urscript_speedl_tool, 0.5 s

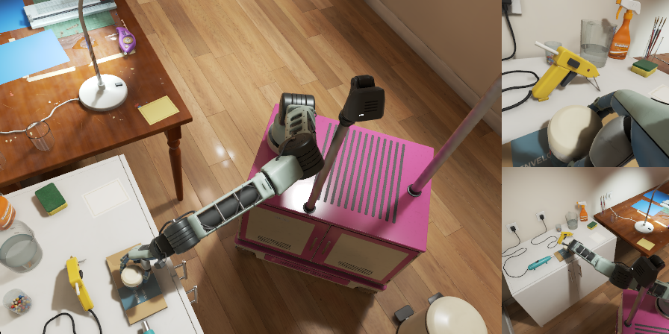R -239 1246 415, -21 84 -49, -92 0 38, 55, tips 13 6 105, 20 74 106, 5 72 105, -9 36 47, -18 35 43. Camera 1296, 7 84 54, 100 -8 0

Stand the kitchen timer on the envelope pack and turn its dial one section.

speedl(in_tool([-0.006, -0.001, 0.009, 0.00, 0.00, 0.00]), a=5)
rq_move(65)
set_thumb([-0.002, -0.055, 0.006])
set_index([0.003, 0.029, 0.000])
set_middle([0.000, 0.031, 0.004])
set_ring([0.000, 0.000, 0.000])
set_little([0.000, 0.000, 0.000])
